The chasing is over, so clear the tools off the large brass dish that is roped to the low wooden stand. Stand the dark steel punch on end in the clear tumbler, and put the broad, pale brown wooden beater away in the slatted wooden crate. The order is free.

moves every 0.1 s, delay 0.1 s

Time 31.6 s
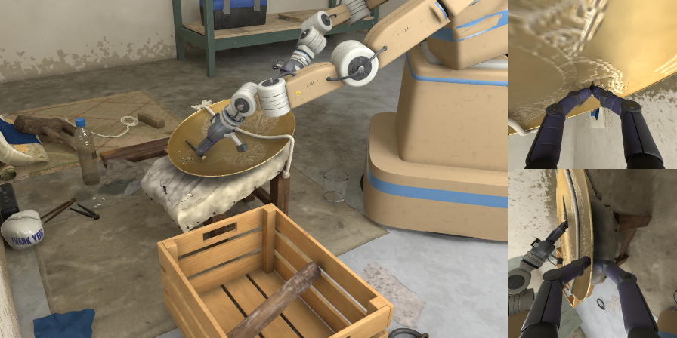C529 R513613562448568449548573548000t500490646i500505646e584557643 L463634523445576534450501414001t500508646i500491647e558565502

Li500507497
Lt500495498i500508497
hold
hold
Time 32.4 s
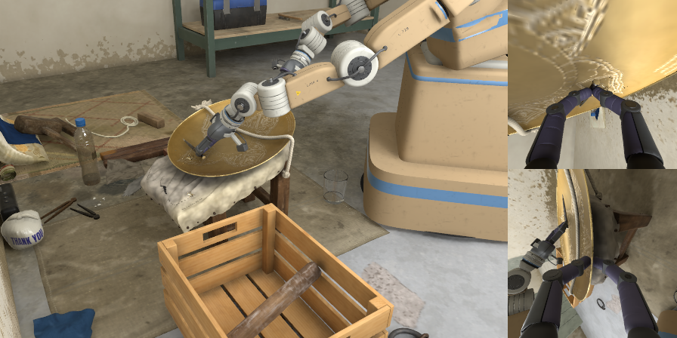C529 R513613562448568449548573548000t500490646i500505646e584557643 L463634523445576534450501414000t500508646i500492646e558565502

L503494500
L503490499
L503486499
L503483498
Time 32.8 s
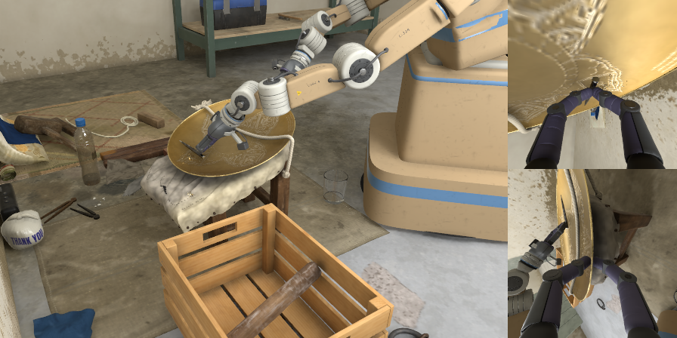C529 R513613562448568449548573548000t500490646i500505646e584557643 L463632523445576534450501414000t500507646i500494646e559567502

L503483498
L503482498e503504502
L504481498
L505479499
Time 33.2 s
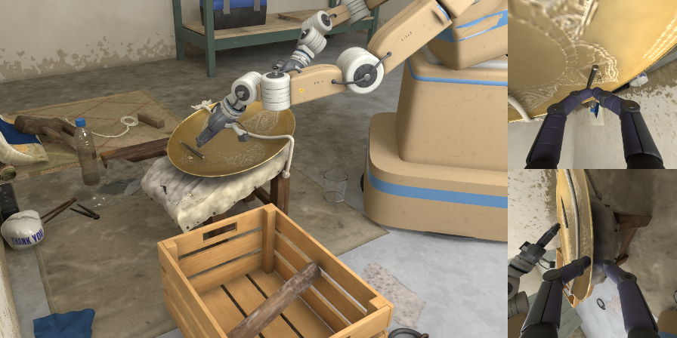C529 R513613562448568449548573548000t500490646i500505646e584557643 L464626522445576533450501414000t500507646i500494646e561569501

L506473500
L508469501t500497499i500503499
L509466500
L509465500
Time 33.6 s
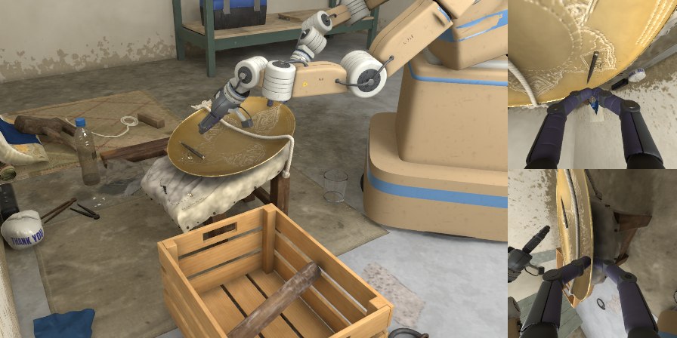C529 R513613562448568449548573548000t500490646i500505646e584557643 L467613522444576533450501413000t500507646i500493646e564572502

L509466500i500504499
L509467501
L507474501e494494511
L504481501
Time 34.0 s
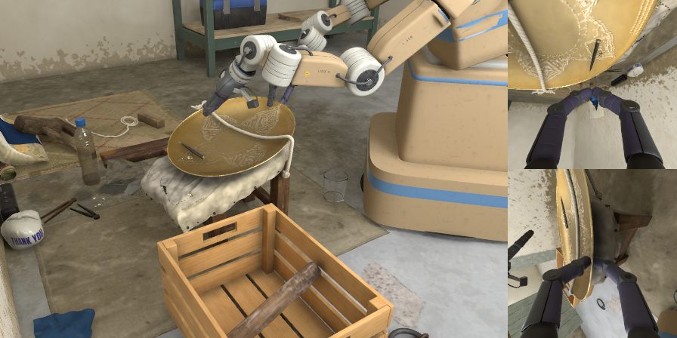C529 R513613562448568449548573548000t500490646i500505646e584557643 L470602521444576533450501413000t500507646i500493646e563571505

L502490501i500504498
hold
hold
R501498501
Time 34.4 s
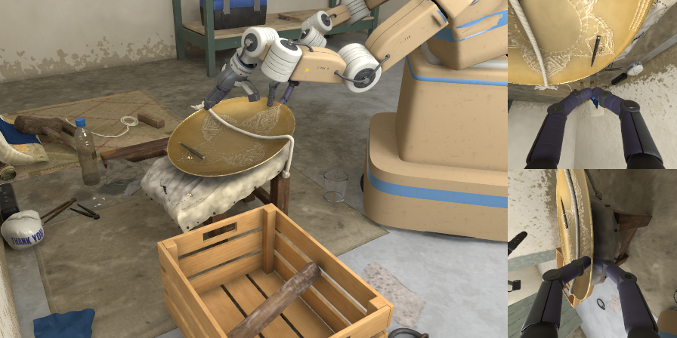C529 R513613562448568449548573548000t500490646i500505646e584557643 L471599521445576534450502414000t500507646i500494646e561570508

hold
hold
hold
hold
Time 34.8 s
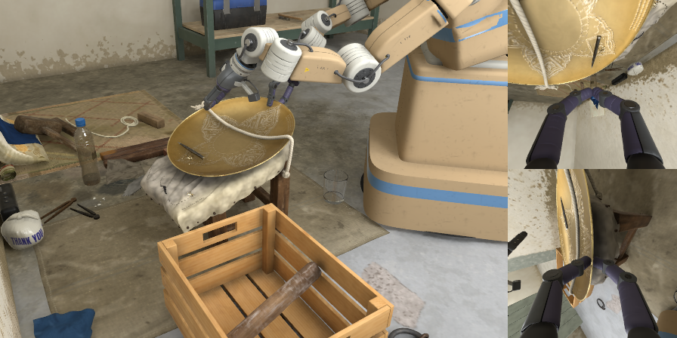C529 R513613562448568449548573548000t500490646i500505646e584557643 L471599521445576534450502414000t500507646i500494646e561570508

L500503500
L498510499501500501500t500500499i500500499
L496519499503500501500t500507500i500494500
L494528498504500501500t500512500i500488501
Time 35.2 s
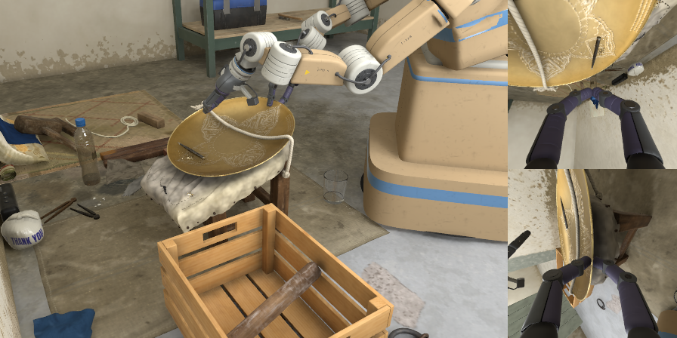C529 R513613562448568449548573548000t500490646i500505646e584557643 L470603521444576534450502414000t500507646i500493646e562570506

L492533498504499501500t500512500i500488501
L492535497503499501500
L492535498503499502500t500503500i500496500
L492531498504499502500t500500501i500499500
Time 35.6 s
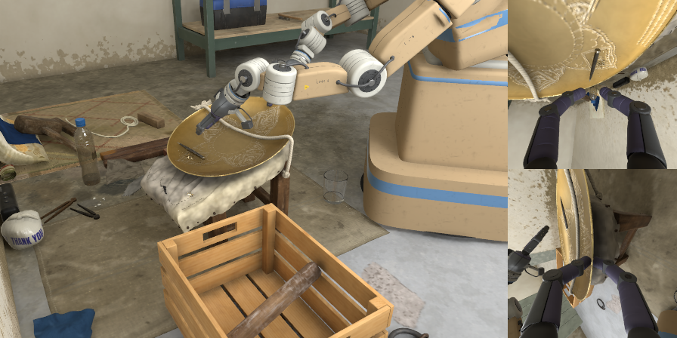C529 R513613562448568449548573548000t500490646i500505646e584557643 L466617520444573538450507414022t500520646i500481647e563571501

L495523498t500499500
L497514499501500501500i500501500
L500505500
L501500500
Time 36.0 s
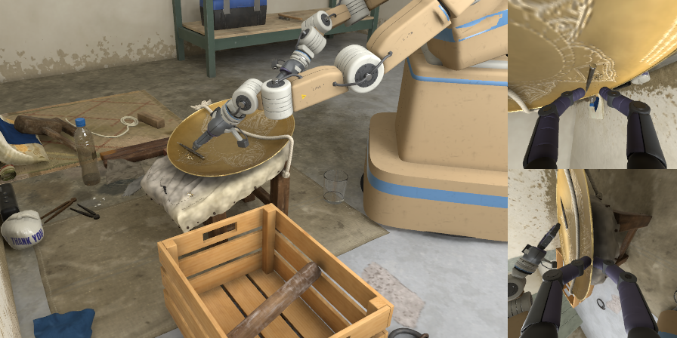C529 R513613562448568449548573548000t500490646i500505646e584557643 L463627520442571541450509414021t500519646i500481647e560567498

hold
hold
hold
hold
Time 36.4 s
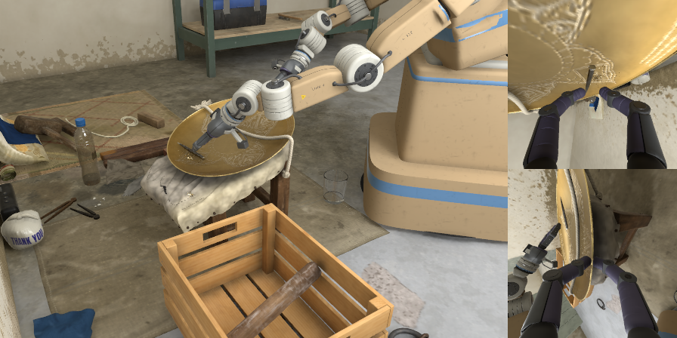C529 R513613562448568449548573548000t500490646i500505646e584557643 L463627520442571541450509414021t500519646i500482647e560567498

hold
L503497501
hold
hold
